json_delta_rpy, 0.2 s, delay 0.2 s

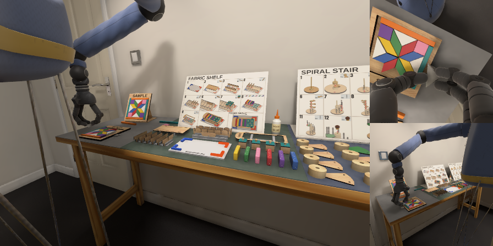R 610 113 43, 1 0 -100, 6 100 0, 13, tips 0 -19 158, 15 17 160, -15 17 160. Camera -227 -426 254, 96 4 -26, 2 -100 -5

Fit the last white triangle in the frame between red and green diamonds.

{"arm": {"position": {"x": 1.5, "y": -27.3, "z": -0.7}, "rotation": {"roll": -0.2, "pitch": 0.1, "yaw": 19.2}, "grip": 0.00}}
